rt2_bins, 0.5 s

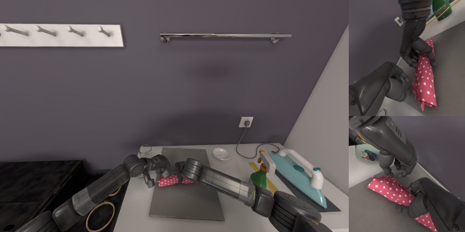R 505 -2 240, 0 6 -100, 97 24 2, 29, tips 17 25 125, 21 66 126, 4 73 127, -13 63 122, -28 67 110. L 537 76 255, 26 -15 -96, -62 74 -28, 6, tips 15 -31 124, 16 -62 125, 6 -44 74, -10 -41 65, -22 -39 58. Base. Camera 94 5 821, 89 4 -45, 4 -100 0

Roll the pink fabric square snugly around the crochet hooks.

0 128 128 130 128 128 128 218 128 128 128 128 128 128 128 128 128 128 128 128 128 128 128 133 135 173 153 149 115 240 128 127 129 128 128 128 128 128 128 128 129 129 129 128 129 128 128 128
